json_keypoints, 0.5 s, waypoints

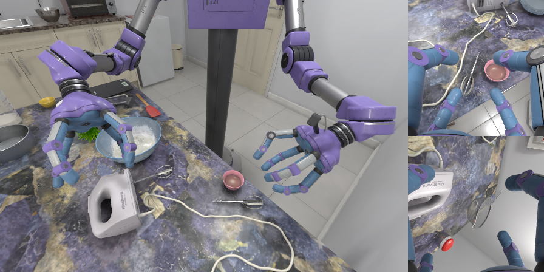R 753 -367 208, 71 35 -61, 70 -30 64, 145, tips 0 -92 179, 72 0 179, 0 72 179, -137 0 163. L 725 48 137, 12 -83 -55, -65 -48 59, 79, tips 0 50 178, 50 0 179, 0 -49 178, -49 0 179. Camera 1023 -154 544, -74 5 -67, 5 100 1
{"right": {"points": [668.1, -408.5, 281.9, 695.1, -342.0, 155.2, 811.2, -391.3, 261.3], "thumb": [0.0, -92.2, 178.7], "index": [72.2, 0.0, 178.9], "middle": [0.0, 72.2, 178.9], "ring": [-136.6, 0.4, 162.9]}, "left": {"points": [710.9, 147.8, 202.0, 693.3, 24.3, 165.8, 757.6, 72.3, 107.2], "thumb": [0.0, 49.6, 178.4], "index": [49.5, -0.3, 178.7], "middle": [0.4, -49.3, 178.5], "ring": [-49.3, 0.1, 178.7]}}

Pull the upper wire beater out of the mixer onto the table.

{"right": {"points": [667.0, -410.3, 282.8, 694.0, -343.6, 156.4, 809.9, -392.8, 262.2], "thumb": [0.0, -92.1, 178.7], "index": [72.0, 0.0, 178.9], "middle": [0.0, 72.0, 178.9], "ring": [-136.9, 0.5, 162.6]}, "left": {"points": [711.5, 152.4, 207.1, 693.0, 28.8, 171.6, 757.5, 76.3, 112.4], "thumb": [0.0, 49.4, 178.4], "index": [50.1, -0.1, 178.5], "middle": [0.4, -49.3, 178.2], "ring": [-49.5, -0.1, 178.7]}}
